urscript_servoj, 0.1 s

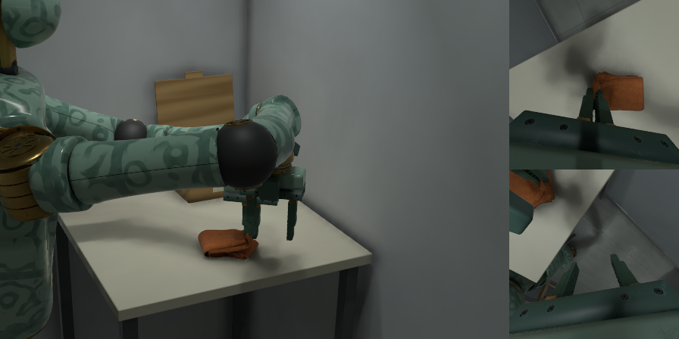R joints 120 41 -107 102 -109 97 -23, 522 -197 142, 1 0 -100, 79 -62 1, 59. L joints 78 -3 -58 63 100 -132 -24, 572 -19 52, 0 -1 -100, -80 60 0, 6. Torso joints 227. Base. Camera -72 -1270 723, 43 83 -35, 89 -45 3
servoj([2.0864, 0.7176, -1.8711, 1.7874, -1.9056, 1.7002, -0.4017]) # right
rq_move(118) # right
servoj([1.3553, -0.0591, -1.0140, 1.1047, 1.7390, -2.3001, -0.4271]) # left
rq_move(242) # left
set_torso([0.227])
set_base([0.000, 0.000, 0.0000])

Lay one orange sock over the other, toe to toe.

servoj([2.0863, 0.7171, -1.8706, 1.7875, -1.9055, 1.6999, -0.4008]) # right
servoj([1.3779, -0.1195, -1.0026, 0.9797, 1.6705, -2.2480, -0.5274]) # left
rq_move(199) # left
set_base([0.000, 0.000, -0.0001])
